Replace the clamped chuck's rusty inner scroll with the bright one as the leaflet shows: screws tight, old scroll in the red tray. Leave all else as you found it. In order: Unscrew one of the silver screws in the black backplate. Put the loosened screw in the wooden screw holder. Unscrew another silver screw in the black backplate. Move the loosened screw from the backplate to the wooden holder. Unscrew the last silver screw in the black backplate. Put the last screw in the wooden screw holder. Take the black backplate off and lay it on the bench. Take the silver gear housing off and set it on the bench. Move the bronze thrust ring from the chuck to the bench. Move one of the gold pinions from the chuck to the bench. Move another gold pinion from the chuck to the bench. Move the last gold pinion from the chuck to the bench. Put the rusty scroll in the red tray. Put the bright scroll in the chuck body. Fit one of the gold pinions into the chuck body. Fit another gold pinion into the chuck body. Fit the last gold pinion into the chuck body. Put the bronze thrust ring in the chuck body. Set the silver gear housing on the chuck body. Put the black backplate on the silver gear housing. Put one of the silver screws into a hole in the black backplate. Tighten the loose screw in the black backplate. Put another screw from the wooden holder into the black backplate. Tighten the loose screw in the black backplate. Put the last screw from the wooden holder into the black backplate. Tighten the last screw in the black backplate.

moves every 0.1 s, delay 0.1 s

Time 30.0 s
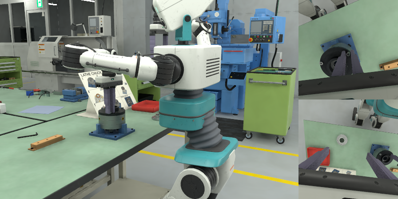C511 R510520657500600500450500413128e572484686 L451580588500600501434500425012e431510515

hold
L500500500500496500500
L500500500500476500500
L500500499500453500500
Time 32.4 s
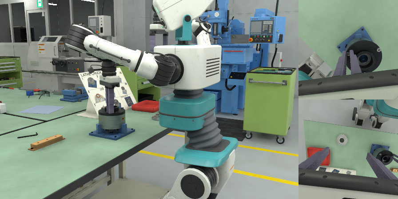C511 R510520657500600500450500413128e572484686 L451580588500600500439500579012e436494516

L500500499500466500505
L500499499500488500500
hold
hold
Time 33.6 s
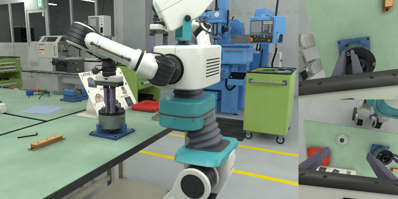C511 R510520657500600500450500413128e572484686 L451579587500600501415500552017e437492516

L500501499500558500500
L500500500500559500500
L500500500500559500500
L499500500500559500500
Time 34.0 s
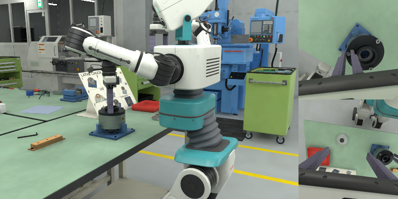C511 R510520657500600500450500413128e572484686 L451579587501600500485500599017e435496516

L500501500500560500500e498507500
L500500500500560500500
L500500500500559500500
L500500500500559500500
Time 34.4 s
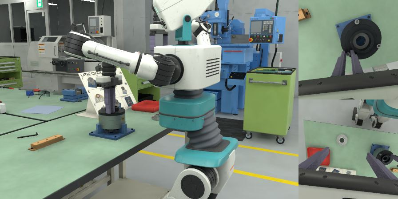C511 R510520657500600500450500413128e572484686 L451580587500600499568500573017e434500516

L500501500500559500500e498506499
L500500500500559500500
L500500500500559500500
L500500500500559499500
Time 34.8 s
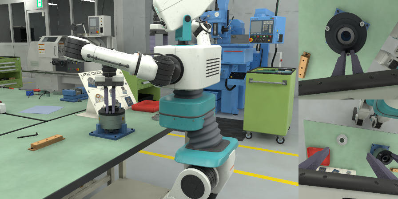C511 R510520657500600500450500413128e572484686 L451580587500600499600500493017e433503516

L500500500500560499500e498507498
L499500500500560500500
L500501500500559500500
L501501500500559500500e499504500
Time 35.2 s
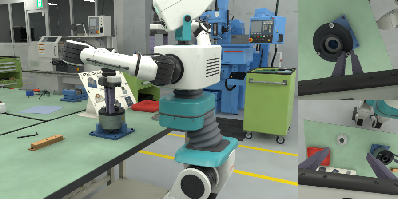C511 R510520657500600500450500413128e572484686 L451580587500600500556500417017e432507515

L500500500500559500500
L500500500500559500500
L500500500500559500500
L500500500500556500483
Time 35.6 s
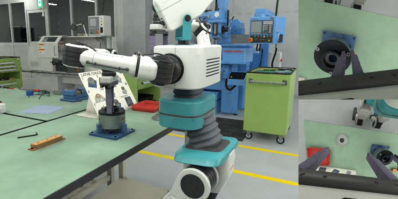C511 R510520657500600500450500413128e572484686 L451580587500600500471500404017e431509515

L500500500500535500500e500501500
hold
hold
L500500500500500500500
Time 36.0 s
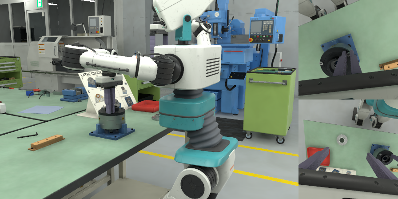C511 R510520657500600500450500413128e572484686 L451580587500600501434500425012e431510514

hold
L500500500500496500500
L500500500500475500500
L500500500500453500500
L500500500500443500500e501494500
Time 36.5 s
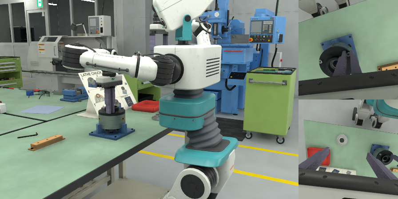C511 R510520657500600500450500413128e572484686 L451580587500600501447500415012e431510515

L500500500500441500500
L500500500500441500500
L500500500500441500500e502491501
L500500499500440500500
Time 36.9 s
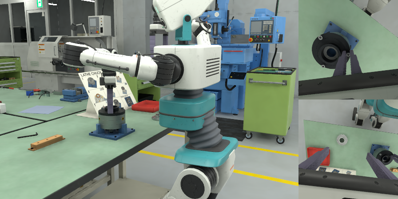C511 R510520657500600500450500413128e572484686 L451580588500600500531500405012e432508515

L500500499500440500500
L500500499500441500500
L500500499500441500500
L500500499500441500500e502492501
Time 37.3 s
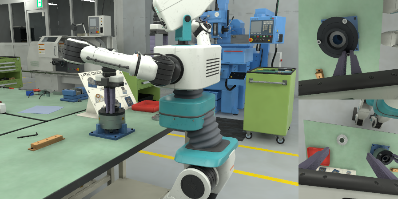C511 R510520657500600500450500413128e572484686 L451580588500600500597500476012e432505515

L500500499500441500500
L500500499500440500500
L500500499500440500500e503490501
L501500499500441500500
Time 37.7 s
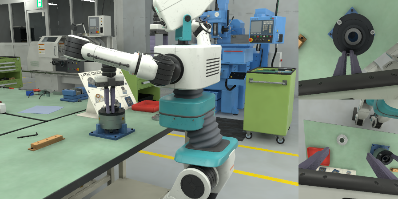C511 R510520657500600500450500413128e572484686 L451580588500600500586500552012e433502515

L501500499500441500500
L501500499500441499500
L501500500500441499500e504489501
L501500500500441500500
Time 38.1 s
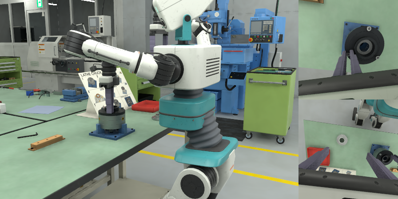C511 R510520657500600500450500413128e572484686 L451580587500600500513500599012e434498515

L501500500499441500500
L501500500500441500500
L501500500500445500510
L501500500500465500505
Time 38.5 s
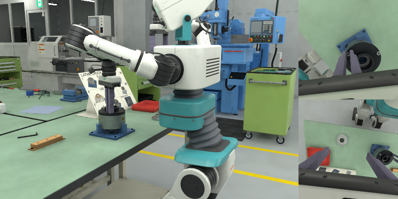C511 R510520657500600500450500413128e572484686 L451580587500600500431500572012e436493516

hold
hold
L500499500500500499500
hold
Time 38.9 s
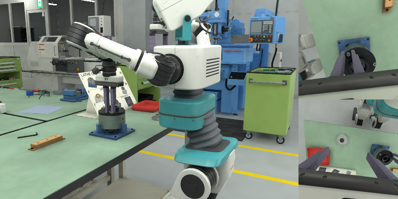C511 R510520657500600500450500413128e572484686 L451580587500600500412500548022e437492516

hold
hold
L500500500500525500500
L500501500500550500500e497507499
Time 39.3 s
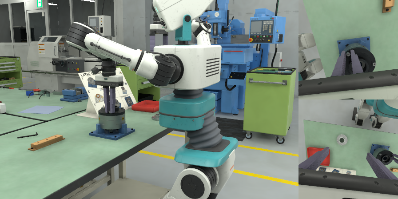C511 R510520657500600500450500413128e572484686 L451579587501600500414500551017e436493516

L500501500500559500500
L500500500500559500500
L500500500500559500500
L500500500500560500500
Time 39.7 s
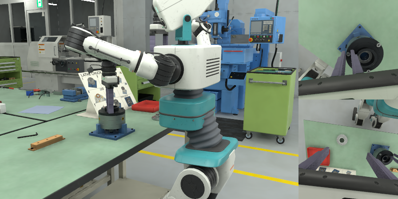C511 R510520657500600500450500413128e572484686 L451580587501600500474500597017e435496516

L500500500500560500500e498506500
L500500500500559500500
L500500500500559500500
L500500500501559500500
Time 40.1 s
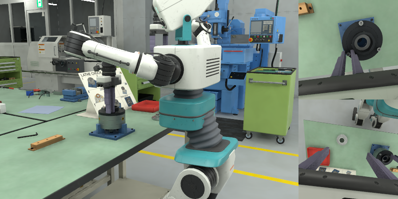C511 R510520657500600500450500413128e572484686 L451579587500600499559500580017e434500516

L500501500500559500500e498507499
L500500500500559500500
L500500500500560500500
L500500500500560500500e498507499
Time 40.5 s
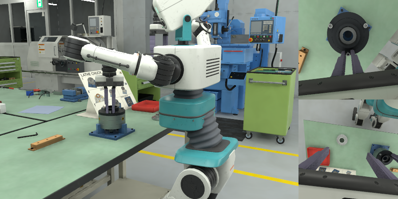C511 R510520657500600500450500413128e572484686 L451580587500600500600500504017e433504515

L500501500500559500500
L500500500500559500500
L500500500499559500500e499504500
L500500501499559500500
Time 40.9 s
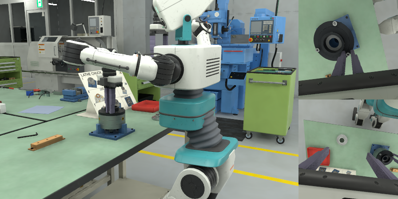C511 R510520657500600500450500413128e572484686 L451580587499600500565501424017e432507515

L500500500500559500500
L500500500500559499500
L500500500500560500500e499505499
L500501500500556500483
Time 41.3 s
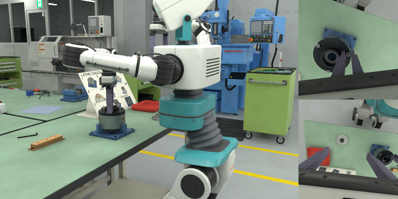C511 R510520657500600500450500413128e572484686 L451580587500600500482500402017e431510515

L500500500500534500500
L500500500500512500500
hold
L500500500499496500500
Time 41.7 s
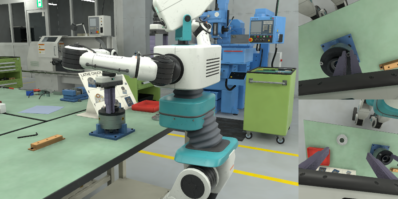C511 R510520657500600500450500413128e572484686 L451580587500600501434501425012e431511514

L500500500499475500500
L500500500500452501500e501493500
L500500500500442501500
L500500500500441500500
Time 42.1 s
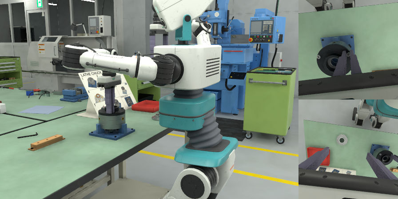C511 R510520657500600500450500413128e572484686 L451580587500600500466500406012e431510515

L500500500500441500500e501493500
L500500500500441500500
L500500499500441500500
L500500499500440500500e502492500
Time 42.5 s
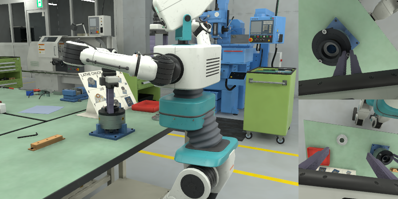C511 R510520657500600500450500413128e572483686 L451580588500600500552500414012e432507515

L500500499500440500500
L500500499500441500500
L500500499500441500500
L500500499500441500500e502492499
